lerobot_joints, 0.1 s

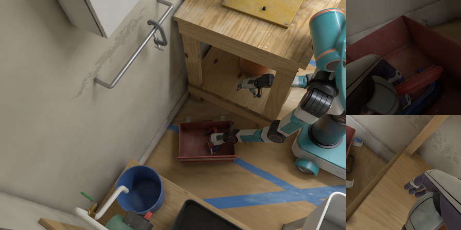R joints 22 1 -33 106 -22 -70 34, 520 -1 295, 0 0 -100, 100 0 0, 93, tips 15 -10 122, 21 103 119, 4 105 123, -13 105 119, -28 101 98. L joints 37 6 4 39 -21 -8 52, 584 286 60, 16 -17 -97, -85 -52 -5, 0, tips 17 -44 119, 24 -55 121, 5 -43 119, -8 -28 61, -18 -31 56. Torso joints 13. Camera 235 950 2009, 32 -31 -89, -85 -52 -12
{"right_j1.pos": 21.7, "right_j2.pos": 0.9, "right_j3.pos": -32.6, "right_j4.pos": 106.3, "right_j5.pos": -22.3, "right_j6.pos": -69.6, "right_j7.pos": 33.8, "right_grip.pos": 100, "right_thumb_x.pos": 14.8, "right_thumb_y.pos": -9.7, "right_thumb_z.pos": 122.0, "right_index_x.pos": 21.3, "right_index_y.pos": 103.4, "right_index_z.pos": 119.1, "right_middle_x.pos": 3.9, "right_middle_y.pos": 105.1, "right_middle_z.pos": 122.9, "right_ring_x.pos": -12.6, "right_ring_y.pos": 105.4, "right_ring_z.pos": 119.5, "right_little_x.pos": -28.4, "right_little_y.pos": 101.5, "right_little_z.pos": 98.4, "left_j1.pos": 36.9, "left_j2.pos": 6.1, "left_j3.pos": 4.2, "left_j4.pos": 38.5, "left_j5.pos": -21.0, "left_j6.pos": -7.8, "left_j7.pos": 51.8, "left_grip.pos": 0, "left_thumb_x.pos": 17.0, "left_thumb_y.pos": -44.4, "left_thumb_z.pos": 119.3, "left_index_x.pos": 24.5, "left_index_y.pos": -55.2, "left_index_z.pos": 121.1, "left_middle_x.pos": 5.2, "left_middle_y.pos": -43.2, "left_middle_z.pos": 118.7, "left_ring_x.pos": -7.6, "left_ring_y.pos": -28.5, "left_ring_z.pos": 61.4, "left_little_x.pos": -18.0, "left_little_y.pos": -31.1, "left_little_z.pos": 56.0, "t1.pos": 12.8}

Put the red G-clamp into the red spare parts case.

{"right_j1.pos": 21.7, "right_j2.pos": 0.9, "right_j3.pos": -32.6, "right_j4.pos": 106.3, "right_j5.pos": -22.3, "right_j6.pos": -69.5, "right_j7.pos": 33.8, "right_grip.pos": 100, "right_thumb_x.pos": 14.8, "right_thumb_y.pos": -9.7, "right_thumb_z.pos": 122.0, "right_index_x.pos": 21.3, "right_index_y.pos": 103.4, "right_index_z.pos": 119.1, "right_middle_x.pos": 3.9, "right_middle_y.pos": 105.1, "right_middle_z.pos": 122.9, "right_ring_x.pos": -12.6, "right_ring_y.pos": 105.3, "right_ring_z.pos": 119.5, "right_little_x.pos": -28.4, "right_little_y.pos": 101.5, "right_little_z.pos": 98.4, "left_j1.pos": 37.1, "left_j2.pos": 6.2, "left_j3.pos": 4.1, "left_j4.pos": 38.1, "left_j5.pos": -20.7, "left_j6.pos": -7.4, "left_j7.pos": 51.9, "left_grip.pos": 0, "left_thumb_x.pos": 16.0, "left_thumb_y.pos": -38.4, "left_thumb_z.pos": 119.3, "left_index_x.pos": 24.5, "left_index_y.pos": -60.2, "left_index_z.pos": 122.1, "left_middle_x.pos": 5.2, "left_middle_y.pos": -54.2, "left_middle_z.pos": 119.8, "left_ring_x.pos": -7.6, "left_ring_y.pos": -28.5, "left_ring_z.pos": 64.4, "left_little_x.pos": -18.0, "left_little_y.pos": -31.1, "left_little_z.pos": 58.0, "t1.pos": 12.8}
